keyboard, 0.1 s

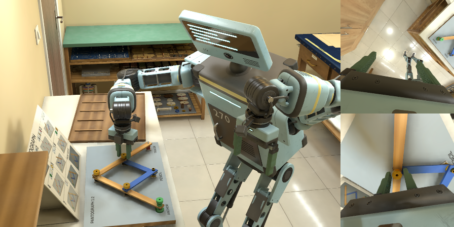R -178 997 1489, 0 100 0, 92 0 -39, 33. L 239 679 994, 0 100 0, -61 0 79, 110. Base. Camera 1067, 1 47 88, 100 -1 0

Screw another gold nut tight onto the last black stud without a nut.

R> q1
